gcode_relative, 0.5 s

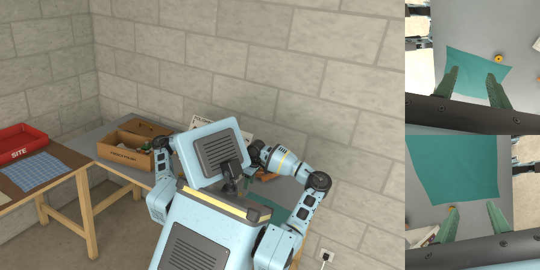R 421 28 182, 1 5 -100, -100 2 -1, 49. L 427 156 179, 0 -26 -97, 100 0 0, 49. Base. Camera -808 -419 1137, 76 45 -48, 53 -84 6

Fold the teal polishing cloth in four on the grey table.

M100 (base) -2.5 -13.8 -0.2
